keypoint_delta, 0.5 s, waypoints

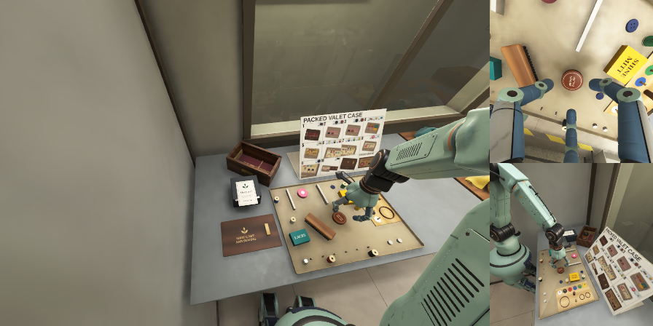R 385 580 280, -1 100 0, 100 1 7, 63, tips 0 -40 147, 34 20 147, -34 19 147. Base. Camera 665, 0 75 66, 100 0 0

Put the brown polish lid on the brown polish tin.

R503567496498500501507500502t500500500i500500500m500500500 B500500500
